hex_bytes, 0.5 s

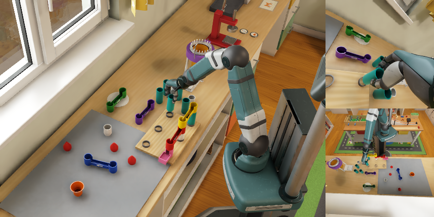R 111 1435 1550, -2 100 -3, -50 2 87, 30, tips 16 21 124, 21 66 125, 4 67 126. Base. Camera 1573, 3 70 72, 100 -5 0

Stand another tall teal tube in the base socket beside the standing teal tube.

7F88179668377D37C4D6B800800800800800800800800800800800800
